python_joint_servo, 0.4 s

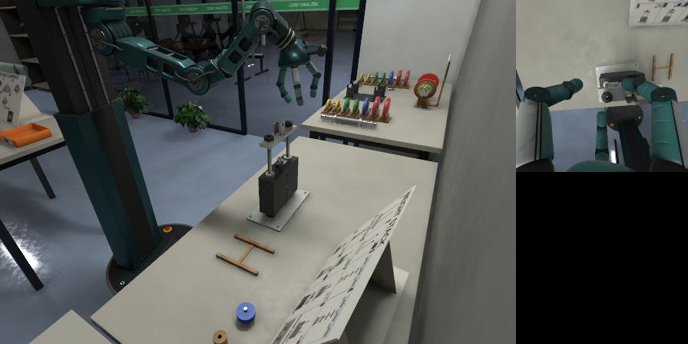R joints 3 64 72 25 -92 145, 709 11 382, 20 -3 -98, -76 -64 -14, 68, tips 0 -42 152, 37 21 153, -37 21 153. Torso joints 660. Base. Camera 858 -841 636, -28 81 -51, 95 30 -4
arm.servo_j([0.052, 1.115, 1.252, 0.435, -1.610, 2.535])
arm.gripper.move(0.068)
arm.move_thumb(0.000, -0.042, 0.152)
arm.move_index(0.037, 0.021, 0.153)
arm.move_middle(-0.037, 0.021, 0.153)
torso.move(0.660)
base.move(0.000, 0.000, 0.000)

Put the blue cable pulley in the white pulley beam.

arm.servo_j([0.054, 1.121, 1.228, 0.436, -1.597, 2.528])
arm.move_index(0.037, 0.021, 0.152)
arm.move_middle(-0.037, 0.021, 0.152)
base.move(0.011, 0.000, -0.033)
